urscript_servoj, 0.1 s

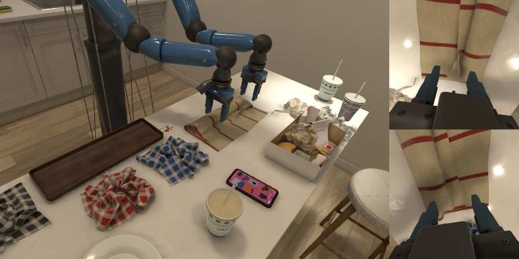R joints -25 39 57 0 -96 -65, 605 24 1010, 1 -1 -100, 100 -1 1, 62. L joints 4 29 74 0 -103 -95, 607 254 1010, 0 -1 -100, -100 1 0, 51. Torso joints 832. Base. Camera 1044 -642 1560, -49 61 -63, 73 68 9
servoj([-0.4321, 0.6771, 1.0020, -0.0078, -1.6741, -1.1263]) # right
rq_move(86) # right
servoj([0.0755, 0.5097, 1.2893, 0.0052, -1.7962, -1.6505]) # left
rq_move(117) # left
set_torso([0.832])
set_base([0.000, 0.000, 0.0000])

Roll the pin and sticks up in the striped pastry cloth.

servoj([-0.4467, 0.6205, 1.1180, -0.0079, -1.7353, -1.1126]) # right
rq_move(0) # right
servoj([0.0769, 0.4600, 1.3877, 0.0014, -1.8470, -1.6527]) # left
rq_move(28) # left
